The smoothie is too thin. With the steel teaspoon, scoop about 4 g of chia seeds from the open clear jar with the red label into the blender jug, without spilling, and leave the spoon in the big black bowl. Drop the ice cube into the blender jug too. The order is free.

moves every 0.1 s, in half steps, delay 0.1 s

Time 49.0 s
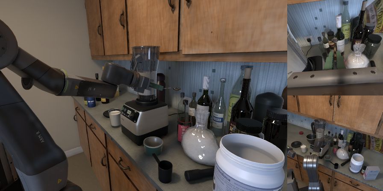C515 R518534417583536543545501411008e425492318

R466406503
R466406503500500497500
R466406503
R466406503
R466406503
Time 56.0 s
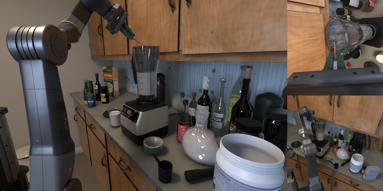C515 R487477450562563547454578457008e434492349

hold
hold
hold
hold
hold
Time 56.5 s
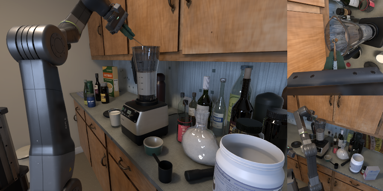C515 R487477450562563547454578457008e434492349

R500492497498498499500
R500484497495496496500
R497472497491490489500
R494462498486486485500
R487456500482482482500
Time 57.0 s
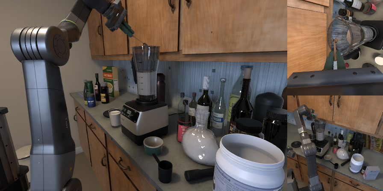C515 R486473450562562547460577451008e434493352

R478456505480478480500
R464464506481476479500
R454474505481476479500
R443486509483476480500
R437496515482474482500
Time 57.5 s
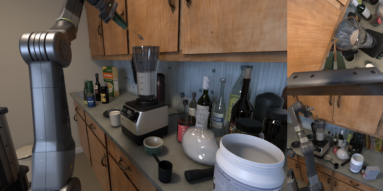C515 R477464452564559550487572432008e432494360

R438504520483476483500
R442514527486478485500
R449524535486480488500
R456532539485482493500
R463542550485486495500
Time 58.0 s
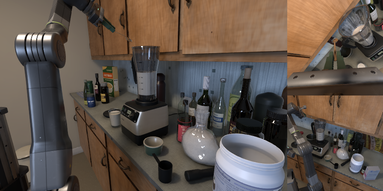C515 R461468460561558554511561421008e428495361

R467552556487488497500
R472560563487490500500
R475566566489492501500
R480570570489492501500
R484572568487492502500
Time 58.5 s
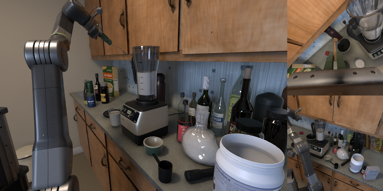C515 R452483477557564552520550416008e424498371

R491572566487494502500
R498574561489494501500
R507574556487494500500
R515574550486494498500
R525576545486492498500
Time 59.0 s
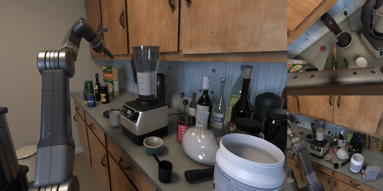C515 R451504495554570547525540412008e423505385

R531578540483492498500
R542578534483492498500
R547580535484494497500
R551578530484494494500
R551580530483492496500
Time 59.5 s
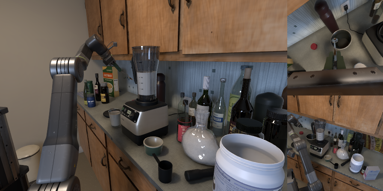C515 R461525506553575539532525409008e426511396

R551578530483492496500
R551578530483492496500
R551580530483494496500
R549576529484494497500
R540564524487494497500
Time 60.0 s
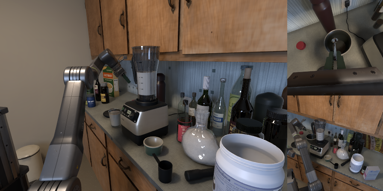C515 R474547515554579529539508408008e431521408

R533550517490494497500
R522534511494496498500
R513522506496498499500
R507508501
hold
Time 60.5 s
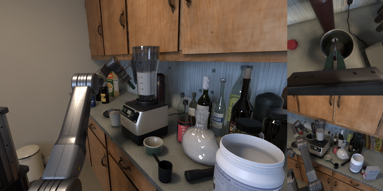C515 R480558519554580525542500409008e434529415

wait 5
R503498497
hold
hold
hold
R503504497
R505512497
R510524498499500502500
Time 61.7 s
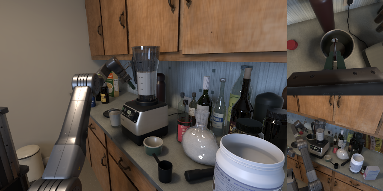C515 R480558519554580525542500409008e434529416

R514536499
R517548502500500503500
R518554500500500503500
R520558498499500504500
R518558500
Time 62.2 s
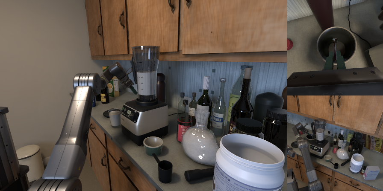C515 R484569520553581525542500409008e436529415

R518552500499500502500
R514548499499500502500
R511542499
R508536499
R506530500
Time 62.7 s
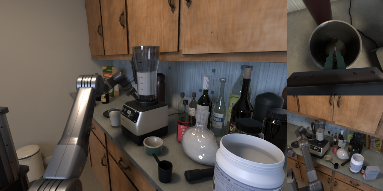C515 R488583521551583524542500409008e439531417

R504526498
R503518497
R501510498
hold
hold
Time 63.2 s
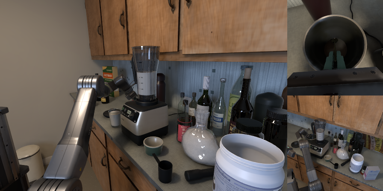C515 R489589521551583524542500409008e439532417

hold
R503498497500500500512
hold
hold
hold
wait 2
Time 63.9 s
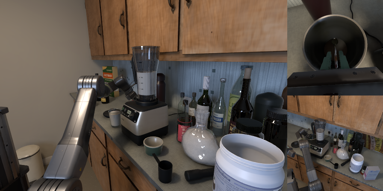C515 R489590521551583524542500409020e439532418

R500496497
R497492497
R492484493
R489476491
R485462490
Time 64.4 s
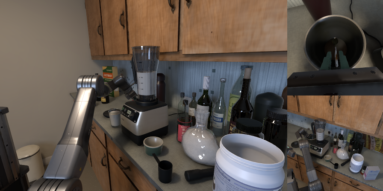C515 R488587520551583524542500409020e439531417

R482450490
R479438487
R478430486
R478422486
R479420487
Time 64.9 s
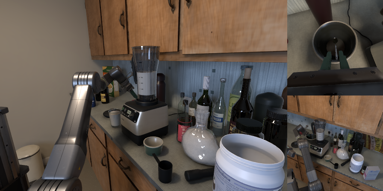C515 R482572518551583524542500409020e436527414

R481426489
R485436490
R489452491
R494470495
R498484496
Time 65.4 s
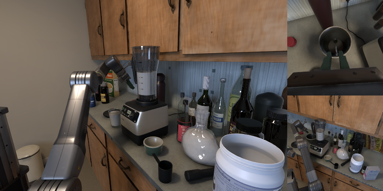C515 R478556516551583524542500409020e434526413

R500494497
hold
hold
hold
hold
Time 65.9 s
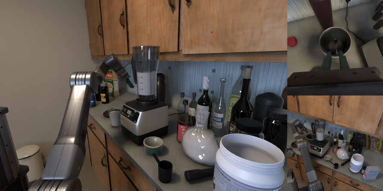C515 R478554516551583524542500409020e434527413

hold
hold
hold
hold
hold
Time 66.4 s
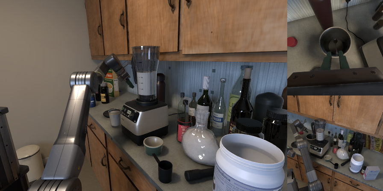C515 R478555516551583524542500409020e434527413

hold
hold
hold
hold
hold
hold
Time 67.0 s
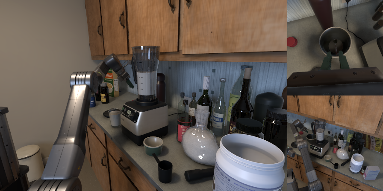C515 R478555516551583524542500409020e434527413

hold
hold
hold
hold
hold
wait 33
done
